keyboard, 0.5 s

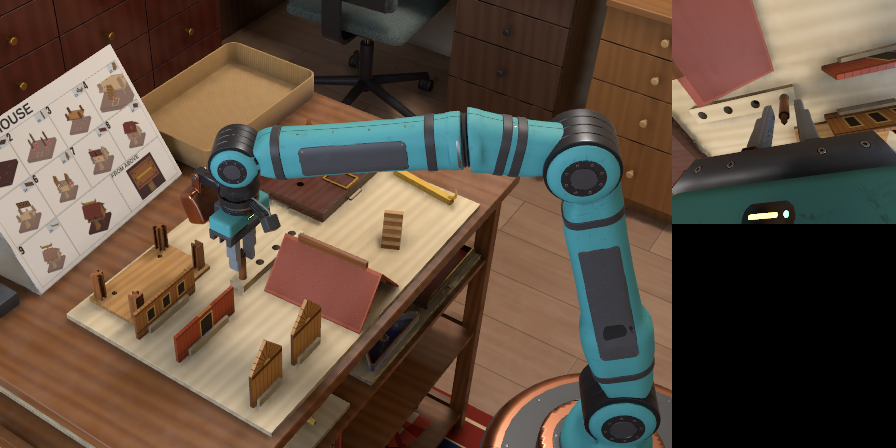R -141 1180 1302, 0 100 0, -56 0 -83, 29. Base. Camera 2116, 1 64 76, 100 -2 0

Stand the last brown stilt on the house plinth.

> f3 x29
